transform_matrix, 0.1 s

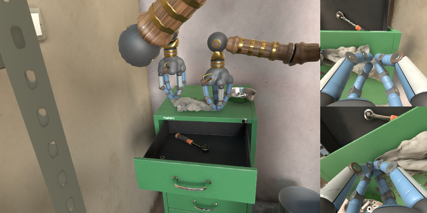R 627 19 872, 1 0 -100, 93 -37 1, 0, tips 0 -9 180, 11 -1 180, 0 8 182, -11 0 180. L 740 180 931, 1 0 -100, -10 99 0, 13, tips 0 17 179, 17 0 179, 0 -17 179, -17 0 179. Camera -195 620 1297, 86 -34 -38, -40 -91 -10
right matrix: 0.366 0.931 0.010 0.627 0.931 -0.366 -0.003 0.019 0.000 0.010 -1.000 0.872; gripper: 0.000; thumb: 0.000 -0.009 0.180; index: 0.011 -0.001 0.180; middle: 0.000 0.008 0.182; ring: -0.011 0.000 0.180
left matrix: -0.995 -0.100 0.009 0.740 -0.100 0.995 -0.001 0.180 -0.009 -0.002 -1.000 0.931; gripper: 0.013; thumb: 0.000 0.017 0.179; index: 0.017 0.000 0.179; middle: 0.000 -0.017 0.179; ring: -0.017 0.000 0.179

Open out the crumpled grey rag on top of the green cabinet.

right matrix: 0.366 0.931 0.005 0.626 0.931 -0.366 -0.003 0.019 -0.001 0.006 -1.000 0.870; thumb: 0.000 0.011 0.167; index: -0.017 0.000 0.161; middle: 0.000 -0.021 0.163; ring: 0.018 0.000 0.162
left matrix: -0.995 -0.097 0.002 0.740 -0.097 0.995 0.000 0.180 -0.002 -0.001 -1.000 0.931; ring: -0.018 0.000 0.179
